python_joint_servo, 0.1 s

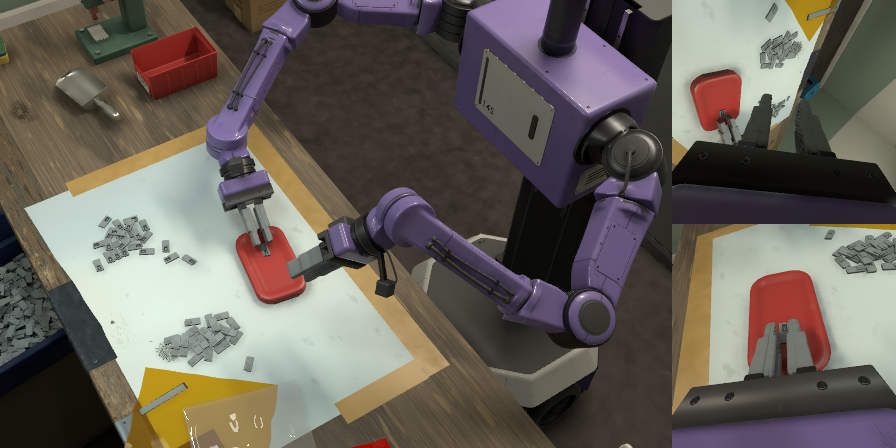R joints 96 42 60 76 6 -52 98, 610 -112 33, 14 86 -50, 99 -15 0, 13. L joints 61 35 133 103 26 84 109, 634 85 174, 67 -39 -63, 69 1 72, 30. Torso joints 597. Camera 1083 870 1383, -35 -53 -77, -85 53 1
right.servo_j([1.668, 0.734, 1.046, 1.327, 0.109, -0.915, 1.712])
right.gripper.move(0.013)
left.servo_j([1.064, 0.610, 2.313, 1.803, 0.462, 1.466, 1.907])
left.gripper.move(0.030)
torso.move(0.597)

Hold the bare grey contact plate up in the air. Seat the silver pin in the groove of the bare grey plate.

right.servo_j([1.668, 0.733, 1.045, 1.326, 0.108, -0.915, 1.713])
right.gripper.move(0.007)
left.servo_j([1.060, 0.612, 2.316, 1.801, 0.468, 1.458, 1.900])
